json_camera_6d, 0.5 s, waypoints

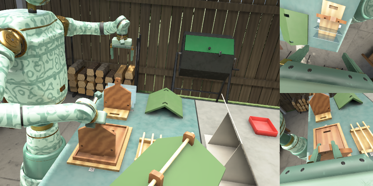R -185 120 1023, 7 27 96, 99 11 -10, 32. L -109 -217 1428, -4 83 55, -99 -12 10, 110. Base. Camera 1608, 6 -90 -43
{"right": {"position": [-0.185, 0.120, 1.023], "rotation": [0.137, -0.956, 0.261, 0.988, 0.115, -0.100], "gripper": 0.032}, "left": {"position": [-0.109, -0.217, 1.428], "rotation": [-0.152, 0.542, -0.827, -0.988, -0.117, 0.105], "gripper": 0.110}, "base": [0.000, 0.000, 0.000]}

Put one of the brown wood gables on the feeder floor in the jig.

{"right": {"position": [-0.184, 0.125, 1.026], "rotation": [0.139, -0.956, 0.259, 0.988, 0.117, -0.099], "gripper": 0.022}, "left": {"position": [-0.110, -0.217, 1.429], "rotation": [-0.152, 0.542, -0.827, -0.988, -0.117, 0.105], "gripper": 0.110}, "base": [0.000, -0.001, 0.001]}
